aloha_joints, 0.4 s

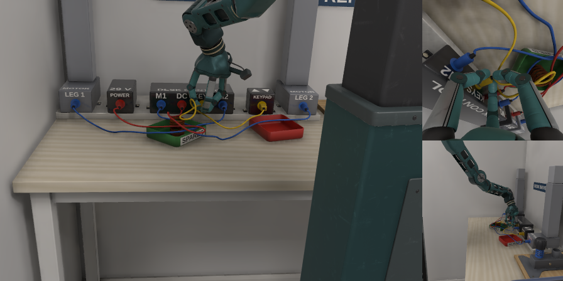R joints -22 31 42 -35 -70 -77, 534 137 830, 7 16 -98, -38 92 12, 9, tips 0 -14 152, 8 5 149, -13 8 151. Torso joints 814. Base. Camera -547 377 1189, 90 -22 -38, -22 -97 4
[-0.377, 0.540, 0.739, -0.613, -1.225, -1.341, 0.06, 0.000, -0.014, 0.152, 0.008, 0.005, 0.149, -0.013, 0.008, 0.151, 0.814, 0.000, 0.000, 0.000]

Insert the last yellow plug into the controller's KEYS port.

[-0.361, 0.617, 0.608, -0.632, -1.159, -1.306, 0.26, 0.000, 0.020, 0.127, -0.027, -0.016, 0.114, 0.028, -0.015, 0.113, 0.814, 0.000, 0.000, 0.000]
